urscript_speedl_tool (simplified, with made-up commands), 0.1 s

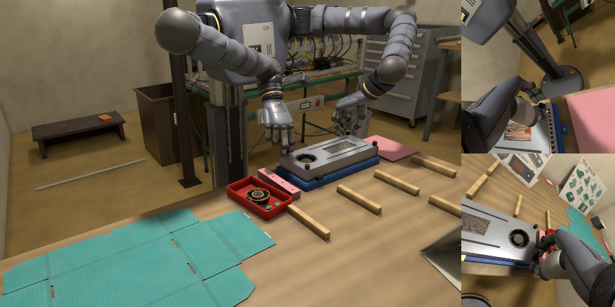R 127 390 845, -1 100 1, 18 1 -98, 21, tips 15 28 124, 24 64 126, 6 64 125, -10 41 59, -22 41 54. L 348 390 973, 0 100 0, 75 0 -66, 20, tips 15 -29 124, 25 -64 125, 6 -63 125, -10 -41 59, -22 -41 54. Base. Camera 468, -2 43 90, 100 4 0

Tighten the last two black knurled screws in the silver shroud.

right: speedl(in_tool([0.005, -0.005, 0.000, 0.03, 0.00, -1.91]), a=5)
right: rq_move(200)
right: set_thumb([0.000, 0.000, 0.000])
right: set_index([0.000, 0.000, 0.000])
right: set_middle([0.000, 0.000, 0.000])
right: set_ring([0.000, 0.000, 0.000])
right: set_little([0.012, -0.025, 0.021])
left: speedl(in_tool([-0.002, -0.005, -0.003, 0.00, 0.01, -1.96]), a=5)
left: rq_move(200)
left: set_thumb([0.000, 0.000, 0.000])
left: set_index([0.000, 0.000, 0.000])
left: set_middle([0.000, 0.000, 0.000])
left: set_ring([0.000, 0.000, 0.000])
left: set_little([0.000, 0.000, 0.000])
set_base([0.000, 0.000, 0.00])
